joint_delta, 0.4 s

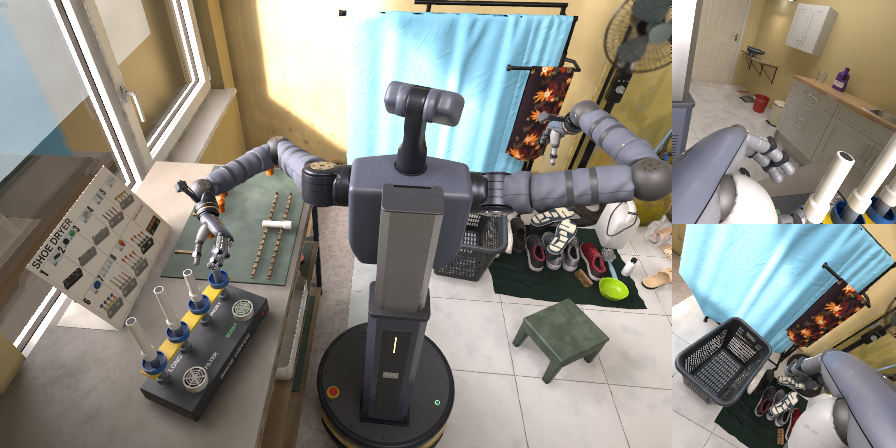R joints 36 117 -32 119 102 -50 17, 411 -459 261, 0 0 -100, 100 0 0, 96, tips 15 -12 123, 21 106 124, 4 106 125, -13 107 122, -28 104 102. L joints 72 29 100 122 -143 -59 134, -130 509 229, -86 17 -49, 29 94 -19, 34, tips 15 -22 124, 24 -71 126, 6 -71 125, -10 -41 65, -22 -39 59. Torso joints 648. Base. Camera -861 76 1113, 71 9 -70, 11 -99 -1

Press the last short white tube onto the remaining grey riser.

R500500497501498503501500 L498498504499500500501501t500500500i500499500m500500500r500501501l501500501 T507 B500500500
